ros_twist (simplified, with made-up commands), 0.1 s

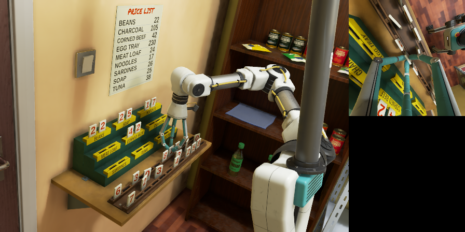R 572 -154 50, -1 0 -100, -66 75 1, 7, tips 0 -9 200, 10 6 200, -7 4 199. Base. Camera -80 733 711, 54 -72 -43, -74 -65 17

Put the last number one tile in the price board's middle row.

twist: {linear: {x: 0.038, y: 0.002, z: 0.115}, angular: {x: 0.00, y: 0.00, z: 0.00}}
gripper: {position: 0.004}
thumb: {thumb_x: 0.000, thumb_y: 0.000, thumb_z: 0.000}
index: {index_x: 0.000, index_y: 0.000, index_z: 0.000}
middle: {middle_x: 0.000, middle_y: 0.000, middle_z: 0.000}
cmd_vel: {linear: {x: 0.000, y: 0.000}, angular: {z: 0.00}}
